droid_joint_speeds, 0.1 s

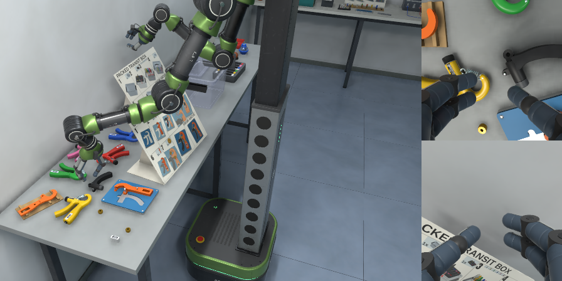R joints -20 9 123 4 -96 58, 610 -89 412, 87 -20 -45, 22 -65 73, 24, tips 0 -21 146, 12 20 147, -12 20 147. L joints 40 22 62 13 -109 19, 478 527 92, 18 15 -97, -50 -84 -22, 33, tips 0 26 145, 12 -24 146, -12 -24 147. Torso joints 838. Base. Camera -315 1415 1035, 26 -78 -57, -94 -33 3

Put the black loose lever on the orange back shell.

[-0.01, -0.01, 0.02, -0.01, -0.01, 0.00, 0.81, 0.000, 0.000, 0.000, 0.000, 0.000, 0.000, 0.000, 0.000, 0.000, -0.25, 0.04, -0.09, -0.59, -0.14, -1.08, 0.74, 0.000, 0.000, 0.000, 0.000, 0.000, 0.000, 0.000, 0.000, 0.000, 0.000, 0.000, 0.000, 0.00]
